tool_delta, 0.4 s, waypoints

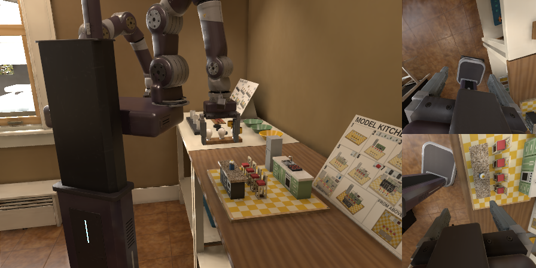R 55 272 872, 0 100 1, 99 0 17, 94. L -246 330 1442, 0 100 0, 94 0 -34, 94. Base. Camera 493, -1 28 96, 100 2 0

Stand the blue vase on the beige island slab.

R496497500500500500500 L500500500 B500500500
